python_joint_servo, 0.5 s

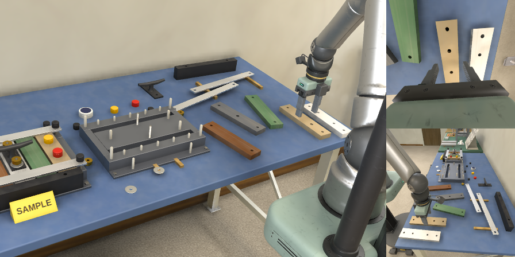R joints 38 30 8 112 -7 38 -25, 443 -249 829, 0 0 -100, -2 -100 0, 61. Torso joints 452. Base. Camera -492 926 1592, 68 -52 -52, -55 -83 11
arm.servo_j([0.667, 0.527, 0.140, 1.955, -0.117, 0.669, -0.438])
arm.gripper.move(0.061)
torso.move(0.452)
base.move(0.000, 0.000, 0.000)

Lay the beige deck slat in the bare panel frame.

arm.servo_j([0.664, 0.576, 0.134, 1.968, -0.120, 0.601, -0.436])
